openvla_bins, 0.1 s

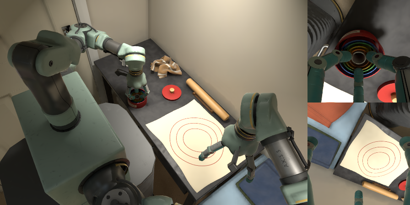R 227 161 686, -2 60 80, -55 -67 50, 142, tips 0 -82 147, 71 41 147, -71 41 147. L -79 -38 1084, -2 61 79, -17 -79 60, 30, tips 0 23 146, 20 -11 146, -19 -11 145. Base. Camera 1732, 2 -60 -80

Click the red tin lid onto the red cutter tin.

128 128 128 128 128 128 255 128 128 128 128 128 128 128 128 128 128 128 128 128 128 128 65 128 129 128 129 127 129 126 127 129 128 128 128
